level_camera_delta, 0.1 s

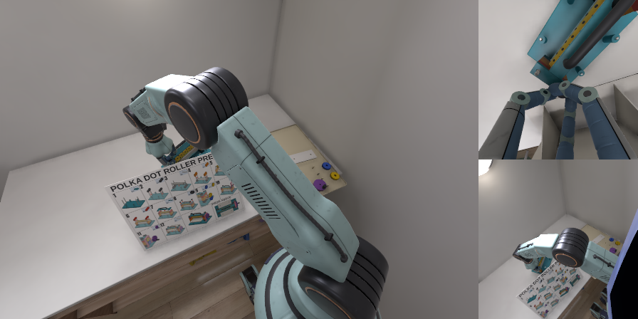R -286 615 428, 0 100 0, 89 0 -46, 15, tips 0 -10 144, 10 -13 138, 11 17 136. Base. Head -26 54. Camera 732, 0 81 58, 100 0 0

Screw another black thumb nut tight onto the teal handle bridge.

R506498506500500500510t500488502i510522508m471497510 B500500499
